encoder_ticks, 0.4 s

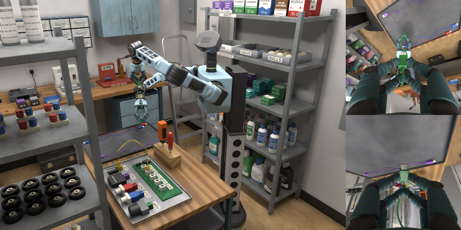R joints 79 43 -89 94 -65 51 39, 500 -24 134, 1 71 -71, -100 1 0, 10, tips 19 -11 129, 19 14 131, -19 4 130, -19 -5 130. L joints 123 19 -94 67 -51 92 53, 499 15 403, 0 -34 -94, 100 -1 0, 10, tips 18 12 129, 19 -14 130, -19 -5 130, -19 4 130. Torso joints 737. Base. Camera 452 1636 884, -9 -91 -40, -99 10 -2
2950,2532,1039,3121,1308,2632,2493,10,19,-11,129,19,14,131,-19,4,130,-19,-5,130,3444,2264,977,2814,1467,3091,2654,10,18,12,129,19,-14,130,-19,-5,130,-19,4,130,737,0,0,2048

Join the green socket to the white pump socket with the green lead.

2953,2537,1041,3125,1309,2636,2496,47,19,-34,131,19,34,131,-19,33,131,-19,-32,132,3444,2264,977,2814,1467,3091,2654,0,18,-18,110,18,31,93,-19,35,91,-19,-36,91,737,0,0,2048
